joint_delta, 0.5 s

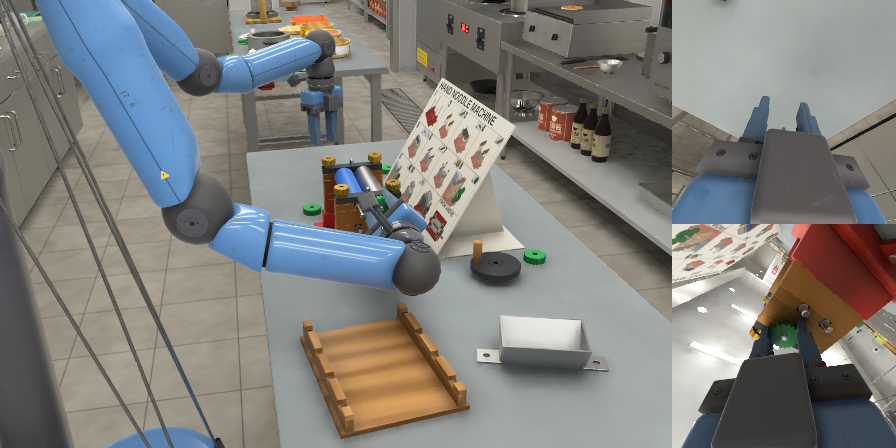R joints 21 14 63 89 -98 32, 524 -146 124, 22 98 1, -69 16 -71, 36. L joints 17 36 63 0 -98 -88, 617 381 87, 0 0 -100, -95 -32 0, 40. Torso joints 731. Base. Camera 64 -1124 600, 32 85 -42, 93 -37 -4

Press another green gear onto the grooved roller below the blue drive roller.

R503503496496492499515 L501501498500501499500 B500500499
